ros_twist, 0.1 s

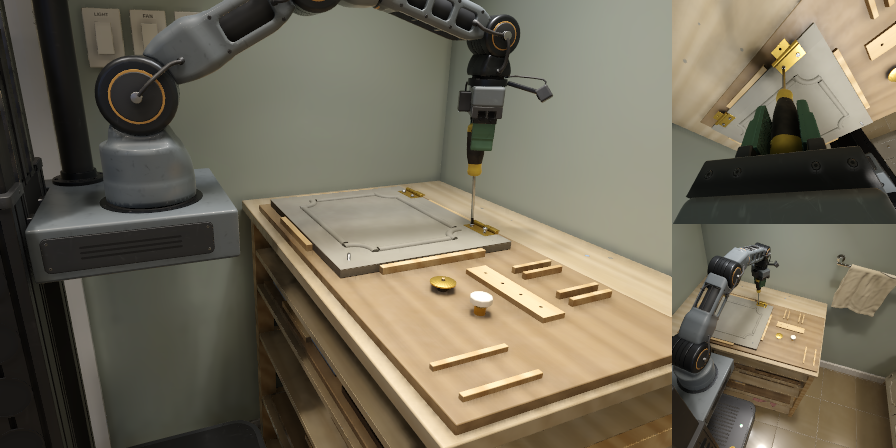R 652 -66 202, 0 0 -100, -52 -85 0, 32. Base. Camera 50 -822 362, 36 87 -33, 93 -37 1

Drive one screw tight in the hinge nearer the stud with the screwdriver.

twist: {linear: {x: 0.000, y: 0.006, z: -0.001}, angular: {x: 0.00, y: 0.00, z: -2.12}}
gripper: {position: 0.001}
cmd_vel: {linear: {x: 0.000, y: 0.000}, angular: {z: 0.00}}
